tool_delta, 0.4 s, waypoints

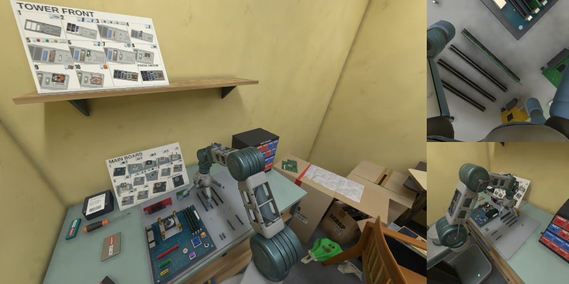R -68 659 576, -12 99 -8, -50 1 86, 142, tips 0 -81 158, 126 0 136, 0 81 158, -126 0 136. Base. Camera 739, 0 48 88, 100 0 0

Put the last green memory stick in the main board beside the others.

R499497537500489500501t500500500i500500500m500501500r501500500 B500500500
